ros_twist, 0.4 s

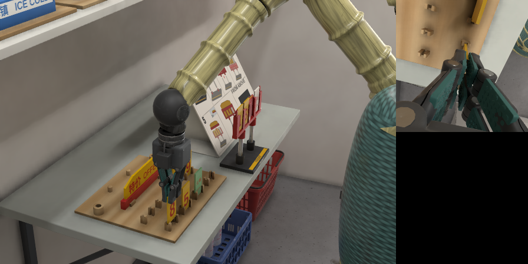R 572 229 109, 0 0 -100, -100 -6 0, 3. Base. Camera -29 1239 866, 42 -79 -45, -88 -47 2

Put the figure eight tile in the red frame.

twist: {linear: {x: -0.001, y: 0.001, z: 0.059}, angular: {x: 0.00, y: 0.00, z: 0.00}}
gripper: {position: 0.000}
cmd_vel: {linear: {x: 0.000, y: 0.000}, angular: {z: 0.000}}
